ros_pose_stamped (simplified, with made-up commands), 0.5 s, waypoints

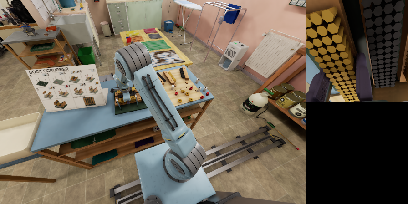R 566 172 53, 0 0 -100, 100 -8 0, 36. Base. Head -19 52. Camera 11 160 665, 59 -20 -78, -32 -95 0
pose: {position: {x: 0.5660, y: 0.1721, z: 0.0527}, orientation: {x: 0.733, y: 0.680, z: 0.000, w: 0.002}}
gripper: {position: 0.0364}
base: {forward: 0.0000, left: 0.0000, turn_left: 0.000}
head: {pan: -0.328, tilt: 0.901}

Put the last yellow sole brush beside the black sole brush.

pose: {position: {x: 0.5659, y: 0.1711, z: 0.0374}, orientation: {x: 0.734, y: 0.679, z: 0.000, w: 0.001}}
gripper: {position: 0.0000}
base: {forward: 0.0000, left: 0.0005, turn_left: 0.000}
